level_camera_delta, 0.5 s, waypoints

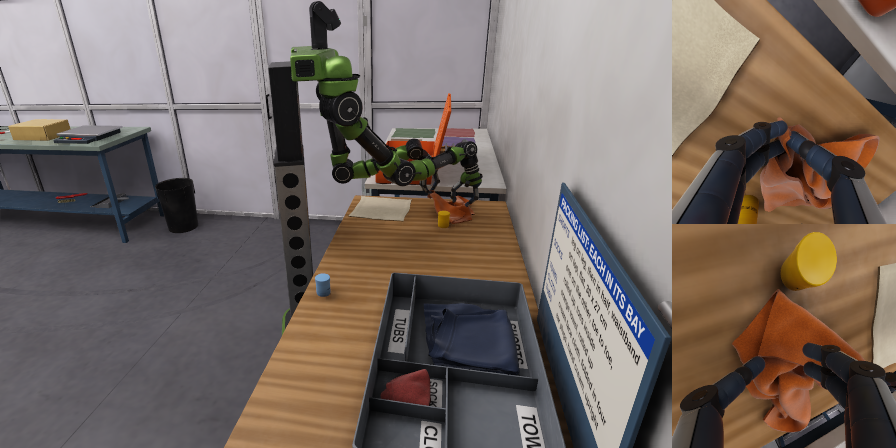R 528 763 1814, -28 95 12, -87 -30 38, 41, tips 0 -29 146, 12 28 147, -12 28 147. L 416 763 1963, 8 100 3, 94 -9 33, 0, tips 0 11 145, 12 -5 147, -12 -5 147. Base. Camera 849, -2 42 91, 100 5 0

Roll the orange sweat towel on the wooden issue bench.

R497521498492509484499t500499500i500500500m500501500 L500500502489501496500t500474486i500521489m500521488 B500500500
